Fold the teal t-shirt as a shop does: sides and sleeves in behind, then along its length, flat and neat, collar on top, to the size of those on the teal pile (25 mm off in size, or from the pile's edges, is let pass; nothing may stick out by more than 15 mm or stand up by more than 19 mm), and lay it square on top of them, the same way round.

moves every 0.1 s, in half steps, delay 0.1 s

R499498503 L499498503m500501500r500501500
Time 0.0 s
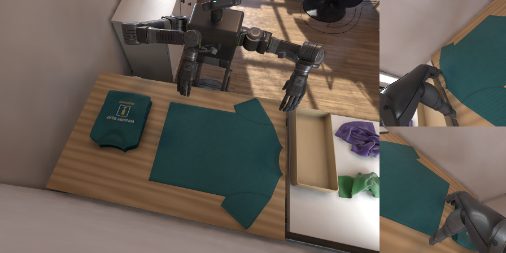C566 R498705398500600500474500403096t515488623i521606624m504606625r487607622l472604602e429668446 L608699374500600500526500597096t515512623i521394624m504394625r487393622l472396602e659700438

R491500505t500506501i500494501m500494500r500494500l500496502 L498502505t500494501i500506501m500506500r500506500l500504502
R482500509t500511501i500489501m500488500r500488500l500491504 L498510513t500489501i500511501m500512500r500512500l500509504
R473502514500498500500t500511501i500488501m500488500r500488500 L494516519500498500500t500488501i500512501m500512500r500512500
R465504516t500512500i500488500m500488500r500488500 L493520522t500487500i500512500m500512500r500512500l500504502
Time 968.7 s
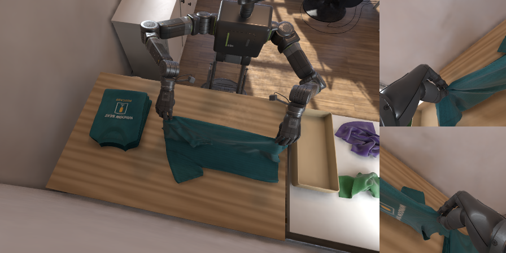C566 R474709355497598480484480403000t516536625i522552626m504551626r487548622l472549610e446679459 L598710325495598479523521595000t515463625i521448626m505449625r488453622l473451609e656710403

R504510520 L504502512500510500500
R503512523 L505502513499512498500
R503514523 L506506515500514500500
R505516522 L507510517500514500500
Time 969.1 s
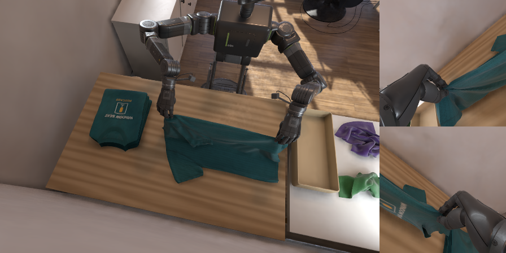C566 R475712359497598480484479403000t516536625i522552626m504551626r487548622l472549610e445680462 L599712328494598480530521593000t516463625i521448626m505449625r488453622l473451609e658711405

R504518525 L508512519500516500500
R505520527 L506512520500516500500
R505520527 L508514523500514500500
R505522527e490506519 L509518525500514500500
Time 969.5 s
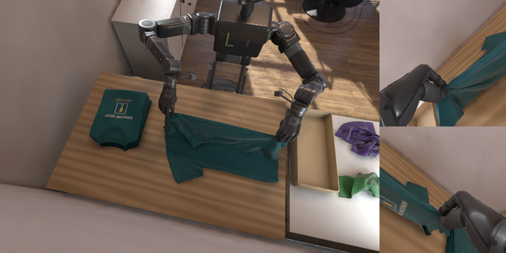C566 R476716364497598480484479403000t516536625i522552626m504551626r487548622l472549610e442683466 L600715331492598481541521589000t516463625i521447626m505449625r488453622l473451609e662714407

R504524529e491504518 L508522528501512502500
R507524530 L508526532501512502500
R506524528 L507528535500512500500
R504528529 L510530536500512500500
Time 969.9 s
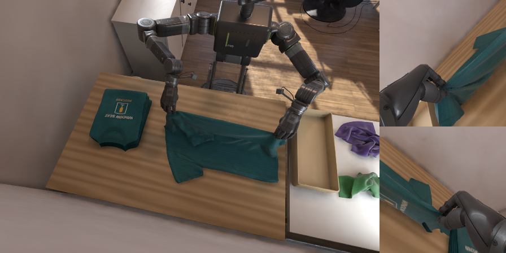C566 R477722370497598480484479403000t516536625i522552626m504551626r487548622l472549610e440684470 L602720338489598482549521585000t516463625i521447626m505449625r488453622l473451609e668718411

R505528531 L509532534500512500500
R507528530 L507532535500512500500
R507526530498498501500 L506530533
R507524530 L508528532e528506528
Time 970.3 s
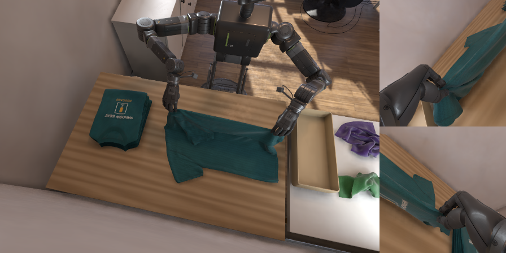C566 R478728376497598479484479403000t516536625i522552626m504551626r487548622l472549610e438687474 L603728345488598482556521580000t516463625i521447626m505449625r488453622l473451609e674722417

R504524529497498499500 L508526532498502501500
R504524529 L508526532
R503524528 L506526528499500503500
R506522524498498501500 L505524527
